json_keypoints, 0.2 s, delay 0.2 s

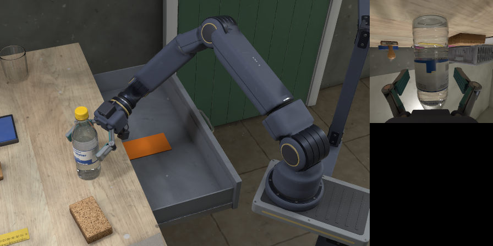R 628 79 975, 25 92 -31, -97 26 0, 96. Camera 42 860 1931, 28 -69 -67, -92 -40 3
{"arm": {"points": [597.9, -31.1, 1012.3, 683.7, 64.1, 975.6, 571.6, 94.2, 975.2]}}

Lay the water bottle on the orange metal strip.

{"arm": {"points": [598.1, -31.2, 1012.1, 664.8, 69.2, 975.4, 590.8, 89.0, 975.1]}}
